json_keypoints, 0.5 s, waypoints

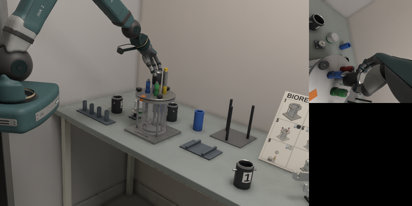R 480 414 276, 43 -10 -90, 25 97 2, 31, tips 13 23 124, 24 68 125, 6 70 125. Base. Camera 532 -933 596, -4 95 -32, 100 6 7
{"arm": {"points": [428.3, 425.4, 383.7, 473.7, 389.3, 275.7, 486.7, 438.7, 276.7], "thumb": [12.7, 22.8, 123.6], "index": [23.9, 67.8, 124.7], "middle": [5.7, 70.0, 124.8]}, "base": [0.0, 0.0, 0.000]}

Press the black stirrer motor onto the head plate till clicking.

{"arm": {"points": [430.2, 426.7, 386.4, 476.5, 396.5, 278.3, 485.8, 431.5, 278.6], "thumb": [16.4, 47.7, 116.3], "index": [22.6, 57.6, 122.1], "middle": [5.3, 57.4, 120.6]}, "base": [0.3, 0.0, -0.001]}
